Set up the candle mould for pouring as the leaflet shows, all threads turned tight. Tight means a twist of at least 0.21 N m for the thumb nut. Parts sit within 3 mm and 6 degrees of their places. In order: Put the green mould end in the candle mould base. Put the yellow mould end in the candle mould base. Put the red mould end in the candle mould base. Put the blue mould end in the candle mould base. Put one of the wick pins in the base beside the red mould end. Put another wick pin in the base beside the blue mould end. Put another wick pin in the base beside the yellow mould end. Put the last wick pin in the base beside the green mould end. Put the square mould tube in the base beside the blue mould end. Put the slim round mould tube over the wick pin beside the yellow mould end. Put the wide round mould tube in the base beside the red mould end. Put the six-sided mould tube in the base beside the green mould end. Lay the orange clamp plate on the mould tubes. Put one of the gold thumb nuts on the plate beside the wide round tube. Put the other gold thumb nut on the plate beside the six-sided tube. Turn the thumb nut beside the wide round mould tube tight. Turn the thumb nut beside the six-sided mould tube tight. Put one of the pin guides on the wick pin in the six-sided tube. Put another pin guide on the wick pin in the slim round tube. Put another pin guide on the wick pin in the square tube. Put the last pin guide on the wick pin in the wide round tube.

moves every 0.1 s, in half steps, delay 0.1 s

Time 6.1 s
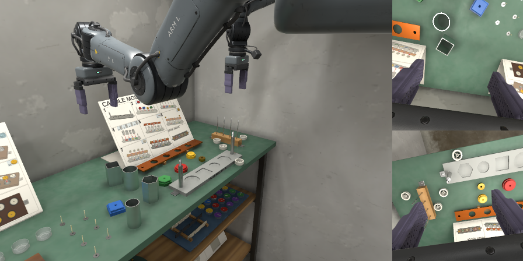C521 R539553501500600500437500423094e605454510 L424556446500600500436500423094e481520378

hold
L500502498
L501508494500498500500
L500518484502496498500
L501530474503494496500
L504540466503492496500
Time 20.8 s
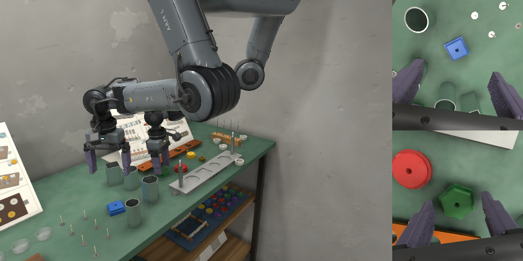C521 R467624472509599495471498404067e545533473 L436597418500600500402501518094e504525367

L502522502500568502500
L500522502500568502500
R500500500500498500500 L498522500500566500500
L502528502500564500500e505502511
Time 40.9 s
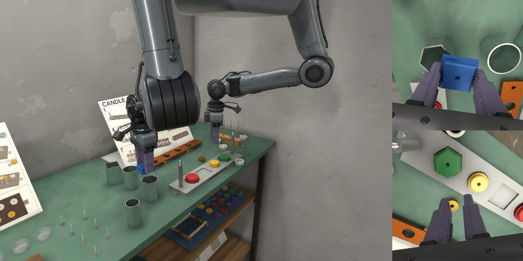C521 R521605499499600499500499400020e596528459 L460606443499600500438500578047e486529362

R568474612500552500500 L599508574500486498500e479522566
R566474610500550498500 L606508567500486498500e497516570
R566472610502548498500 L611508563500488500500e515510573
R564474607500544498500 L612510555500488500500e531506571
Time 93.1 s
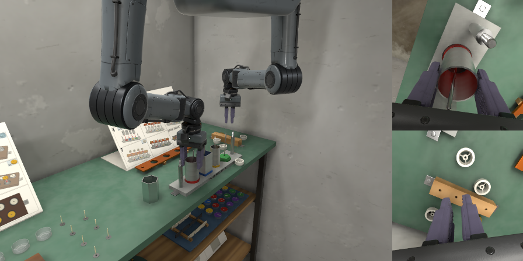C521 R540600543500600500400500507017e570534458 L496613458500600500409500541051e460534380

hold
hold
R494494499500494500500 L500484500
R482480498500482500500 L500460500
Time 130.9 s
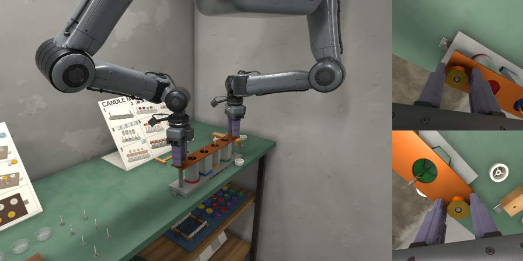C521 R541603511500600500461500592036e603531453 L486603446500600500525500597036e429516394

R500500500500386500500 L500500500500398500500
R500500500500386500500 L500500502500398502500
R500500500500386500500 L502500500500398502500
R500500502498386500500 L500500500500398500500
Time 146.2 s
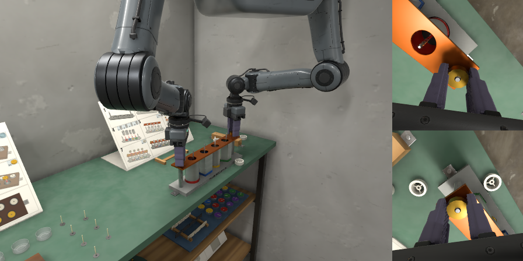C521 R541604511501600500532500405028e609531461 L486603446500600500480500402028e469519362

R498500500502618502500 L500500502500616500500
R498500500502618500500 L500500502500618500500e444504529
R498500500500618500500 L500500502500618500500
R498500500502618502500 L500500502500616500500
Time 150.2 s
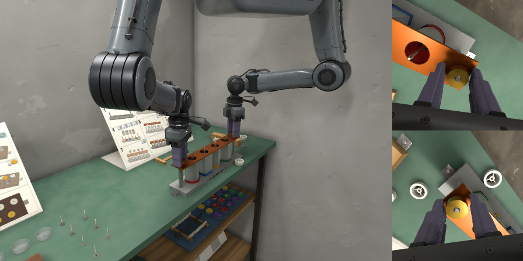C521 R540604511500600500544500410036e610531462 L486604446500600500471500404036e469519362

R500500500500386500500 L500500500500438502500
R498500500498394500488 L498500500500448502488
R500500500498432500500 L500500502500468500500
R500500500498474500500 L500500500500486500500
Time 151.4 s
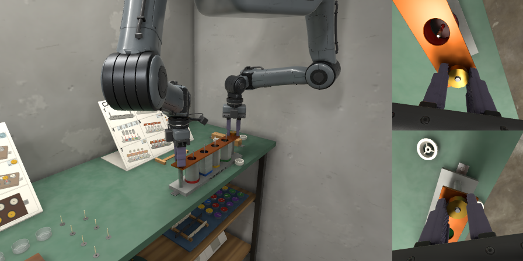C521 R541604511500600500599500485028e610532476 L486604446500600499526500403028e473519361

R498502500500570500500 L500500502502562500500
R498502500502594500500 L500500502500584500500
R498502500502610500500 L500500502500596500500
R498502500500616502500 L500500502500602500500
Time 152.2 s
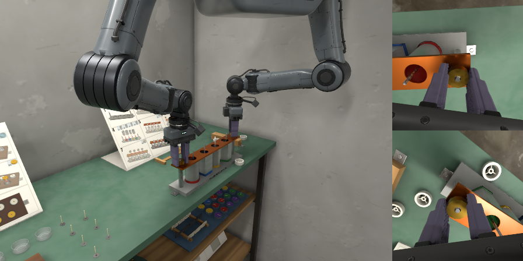C521 R541604511501600500500500400028e609531460 L486604446500600500414500448028e461520366

R498500500502618502500 L500500500500604500500
R498500500502618502500 L500500500500604500500
R498500500502618502500 L500500500500604500500
R500500500500618502500 L500500500500604500500
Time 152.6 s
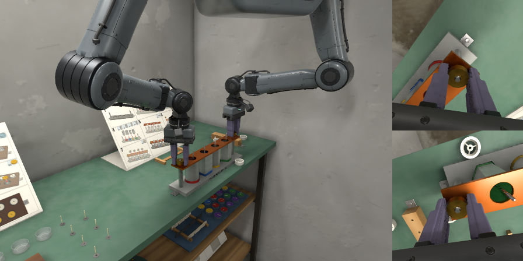C521 R541604511501600500422501437028e609530456 L486604446500600500403500526028e449521373

R500500500500618502500 L498500500500602500500
R500500500502618500500 L498500500500602500500
R500502500502616500500 L498500500500604500500
R500502500500614502500 L498500500500604500500
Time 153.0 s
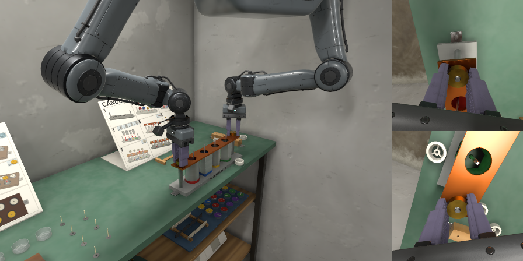C521 R541604511501600500402501521028e608530454 L486604446500600500451500587028e438519384

R500502500500614502500 L498500500500602500500
R500502500502616500500 L498500500500602500500
R500502498502614500500 L498500502500598500500
R500502498502614500500 L498500502500590500500
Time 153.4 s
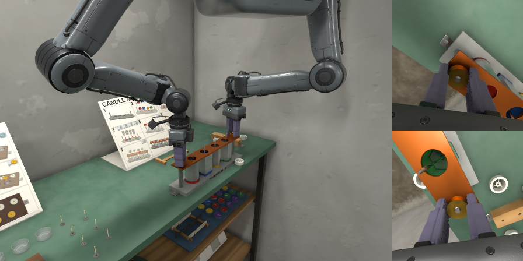C521 R541604511501600500454500589028e603531453 L486604446500600500528500596028e429516394

R500502498500608502510 L498500502500578500510
R500502498500566502508 L498500502500546500508
R500500498500522500500
L498500502500500502500
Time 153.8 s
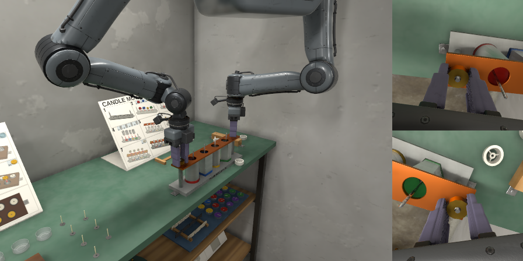C521 R541604511500600500515500599034e595532451 L486604446500600500568500573028e424514401

hold
hold
R500500500500494500500 L502500502500494498500
R500500500500466500500 L502500500500466498500
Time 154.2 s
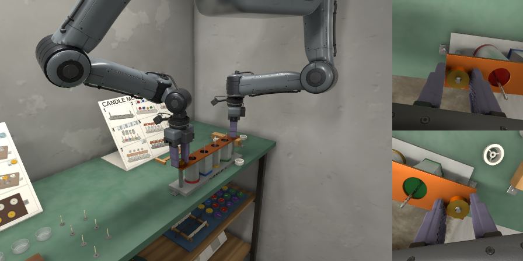C521 R541604511500600500515500599036e595532452 L486604446500600500568500574036e425514401

R500500500500434500500 L500500500500434500500
R502500500500408500500 L502500500500408500500
R500500500500392500500 L502500500500392500500
R500500500500386500500 L500500500500386500500
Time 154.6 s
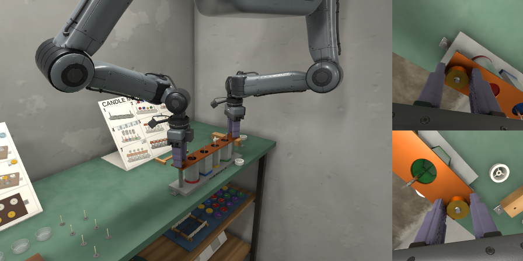C521 R541604511501600500470500596037e600532453 L486604446500600500529500596036e428516396

R500500500500386500500 L500500500500386502500
R500500500500386500500 L500500500500386502500e543512453
R500500500498386500500 L502500500500386500500
R500500500498388500500 L500500502500386500500
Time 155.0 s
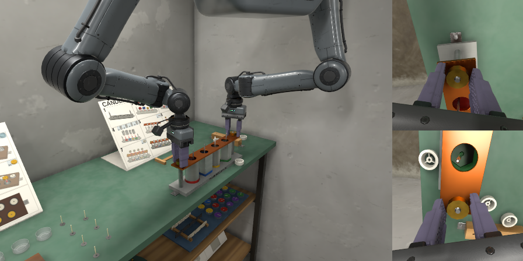C521 R541604511501600501408501538037e607531454 L486604446500600500445500584036e437519385

R500500500500386502500 L500500502500386500500
R500500500500386500500 L500500500502386500500
R498500500500386500500 L500500500502386502500
R498500502498386500500 L500498502500386502500
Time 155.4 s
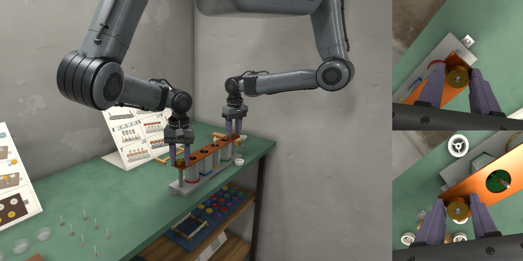C521 R541604511501600501417501444037e609530455 L486604446500600500400500500036e450521373

R500500500498386500500 L502498500500386500500
R500500500500386500500 L500500500500386500500
R500500500500386500500 L498500502502386500500
R502500502500386498500 L500500502502388500500e528494484
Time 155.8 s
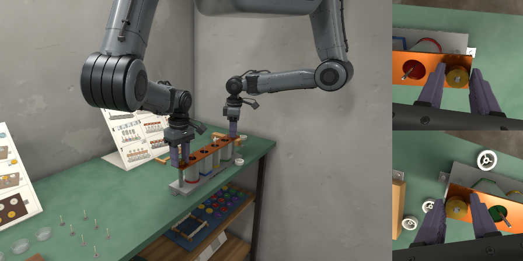C521 R540604511500600501490501400037e610531458 L486604446500600499437500423036e464520365

R498500500498386498500 L498498500500388502500
R498500500498386500500e493506537 L498498502500386502500
R500500500498386500500 L502500500500386500500
R502500500500386500500 L502502500502386500500
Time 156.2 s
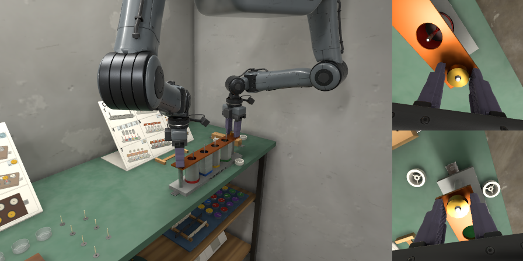C521 R540604511500600501570500429037e610531465 L486604446500600500519500402036e472519361

R500500500500394500488 L500500500500394502488
R500502500498434500500 L498500500500434502500
R498502500498476500500 L498500502500476500500
L498500498500496500500
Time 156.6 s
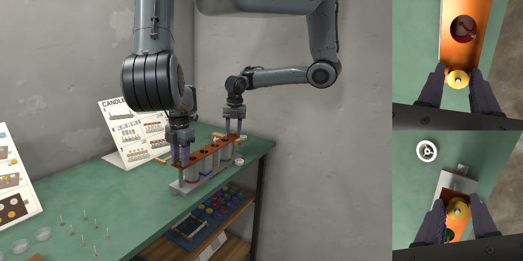C521 R541604511500600500599500484036e611531477 L486604446500600500573500432036e481520361

R500500500500500500500
hold
hold
R500498500500500500495 L500500502500500500495
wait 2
R500500500500534500500 L500500502500534500500
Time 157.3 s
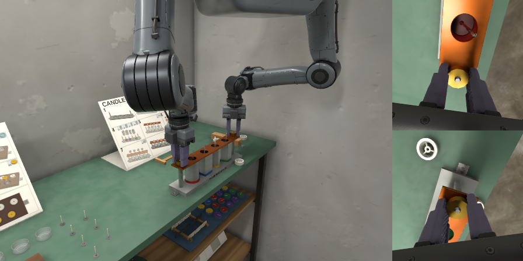C521 R541604511500600500599500485028e611531477 L486604446500600500574500432028e481520361

R498500500500570500500 L500500502500570500500
R498500500500594500500 L500500502500592500500e452498500
R500500500500606500500 L500500502500606500500
R500500500502614500500 L500500502500614500500
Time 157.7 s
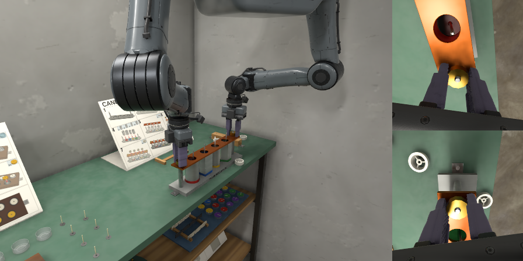C521 R541604511501600500583500444028e609532469 L486604446500600500538500407028e475519361

R500500500502616500500 L500500502500616500500
R500500500500616502500 L500500502500616500500
R500500500500616502500 L500500502500616500500
R500500500502616502500 L500500502500616500500
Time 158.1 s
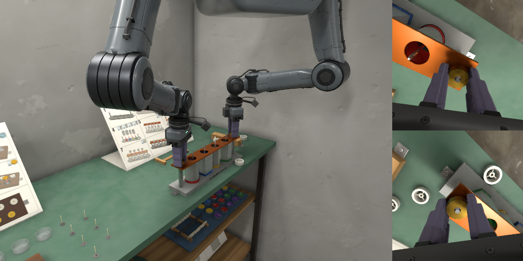C521 R541604511501600500510500401028e609531460 L486604446500600500454500411028e466520363

R500500500502614500500 L500500502500616500500
R500500500500614500500 L500500502500616500500e439504536
R500500498500616500500 L500500502500616500500
R500500498502616500500 L500500502500616500500
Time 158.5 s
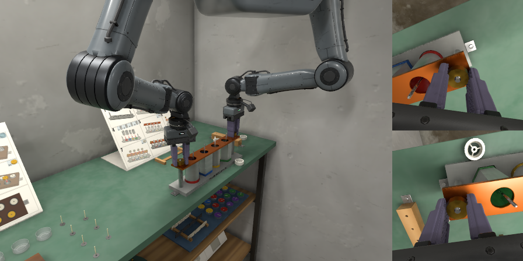C521 R541604511501600500430500428028e609530456 L486604446500600500402500479028e455520370

R500500498502616500500 L500500502500616500500
R500500498500614502500 L500500502500616500500
R500500498500614502500 L500500500500612500500
R500500498500616500500 L498500500500590500500
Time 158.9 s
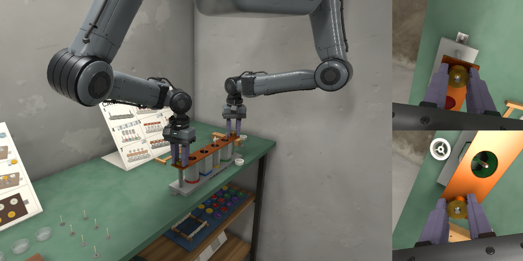C521 R541604511501600500400500508029e607530454 L486604446500600500421500561028e441520380

R500500498500616500500 L498500500500566500500
R498500498500614500500 L498500500500556500500
R498500498502608502500 L498500500500554500500
R498500498502588500500 L500500502500556500500
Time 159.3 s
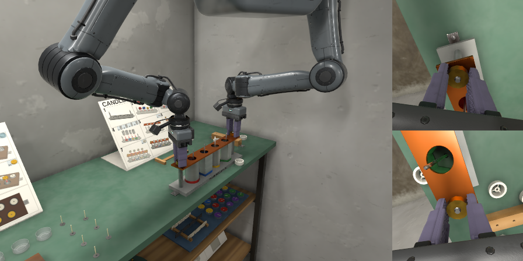C521 R541604511501600500443500582028e602531453 L486604446500600500465500594029e434518388

R500500498500562500500 L500500502500552500500
R500500498500534500500 L500500500500534500500
R500500498
R500500498500504500493
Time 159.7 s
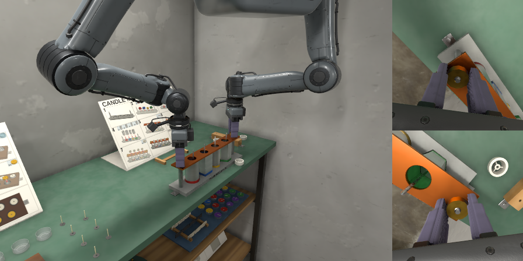C521 R540604511501600501487499599030e598532452 L486604446500600500497500600030e431517392

hold
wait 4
R500500498498500500510 L500500500500502500510
R500500498498500500507 L500500500500502500507
hold
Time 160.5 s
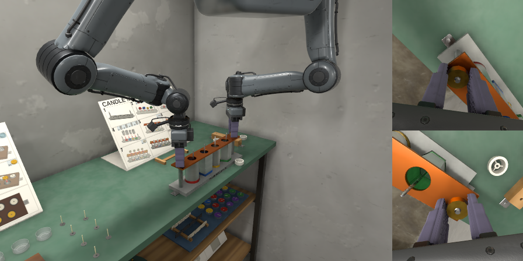C521 R540604511501600500488500599030e598532452 L486604446500600500498500600030e430517392

hold
hold
L500500500
R500486502 L498486502
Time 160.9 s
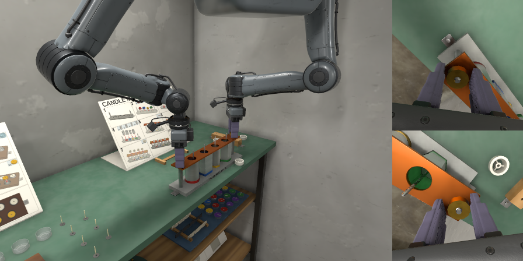C521 R541605511501600500488500599037e598532452 L486604446500600500499500600037e430517392

R501460504 L496462503
R509454521500494500517 L481454510500488500500e504504503
R520468545500486500500 L455466522500466500500e493498509
R525490572500474502500 L436480528500448502500e476486515
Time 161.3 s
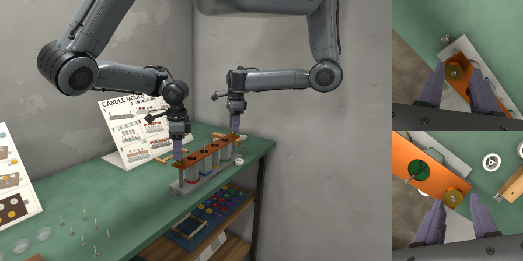C521 R542597514501600500485500599037e604532459 L483597448500600500492500600037e431517392

R536514594500462500500 L432492529500438500500e476480513
R543532603500456500500 L433502531500434500500e482486502
R547536605500454500500 L437506530500434500500
R547534605500452500500 L440508528500434500500
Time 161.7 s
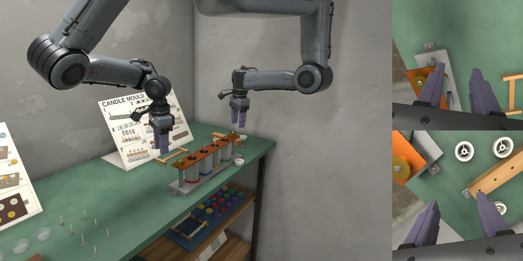C521 R550601534500600500458500591054e594534459 L468595454500600500447500585037e426514394

R546534609502452500500 L442508529500434500500
R541546598502454500500 L442508529500434500500
R534564581502460498500 L440508528500434500500
R523572556500472498500 L436510528500434500500
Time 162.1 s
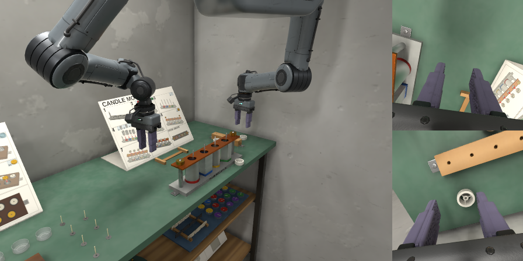C521 R560611557500600500429500570054e582535470 L455597461500600500412500548037e425513394

R510564528500488500500 L434510529500434500500
R503542508502498500500 L440510528500444500500
R500518500 L451512522500460500500
L470510514500476500500
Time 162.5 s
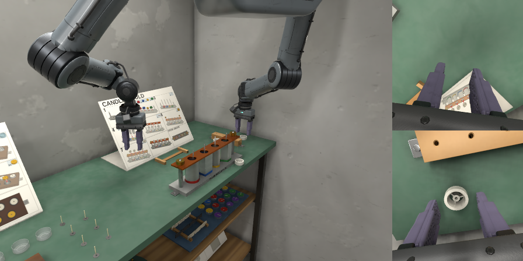C521 R562622562500600500423500563054e578535480 L441600467500600500400500505037e425514396

L487504506500490502500
hold
L500500500500500500500
hold
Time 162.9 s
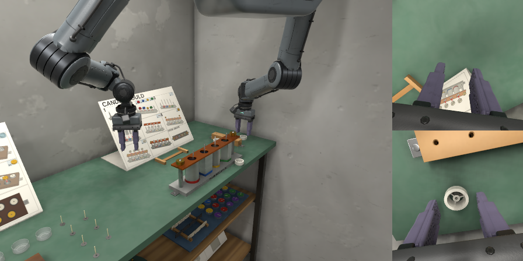C521 R562622562500600500423500563054e578535479 L439600468500600500400500497037e425514397

hold
R502514500
R502526498
R500528498
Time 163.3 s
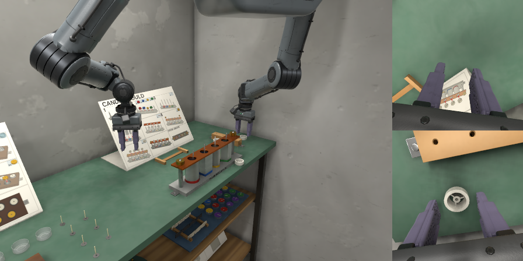C521 R562624562500600500423500564054e578535480 L439600468500600500400500497037e425514397

R500522500 L500500498
R502512502
hold
hold
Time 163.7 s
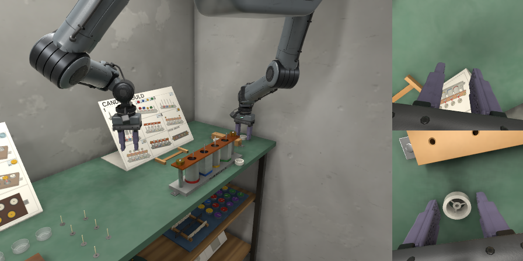C521 R562628562500600500423500564054e577534482 L439600468500600500400500497037e425514397

hold
R498500498500500500478
hold
R500500500
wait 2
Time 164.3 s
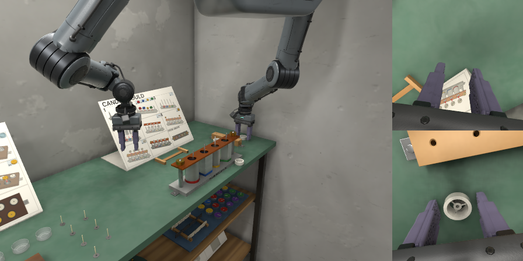C521 R562628562500600500423500564054e577534482 L439600468500600500400500497037e425514397

hold
hold
hold
R498486498500500500493
R497460496500500500504
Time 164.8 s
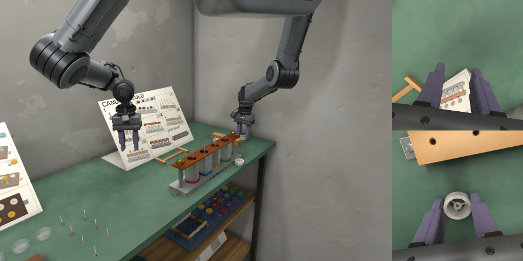C521 R562628562500600500423500564038e577534482 L439600468500600500400500497037e425514397

R488436480500494500500
R478420457500486500500
R465422431498480500500
R455434415498476500500
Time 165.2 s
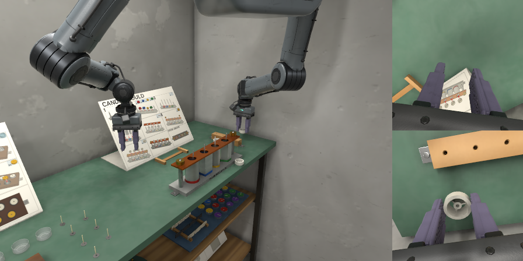C521 R560615557500600501420500560038e581535473 L439600468500600500400500497037e425514397

R448446406498472500500
R447456400498472500500
R447460400500472500500
R447462400500470502500
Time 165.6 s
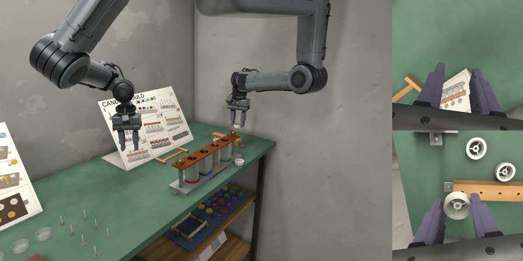C521 R549603537501600500410500543038e593534460 L439600468500600500400500497037e425514397

R447462400498472502500
R447462400498474500500
R453470413498478500500
R464480437498486500500
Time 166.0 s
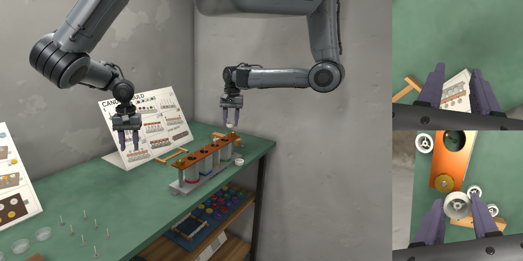C521 R537594516500600501403500523038e607532460 L439600468500600500400500497037e425514397

R477490461500492500500e509498507
R492496485e504498497
R501500496e499498494
Re496500497
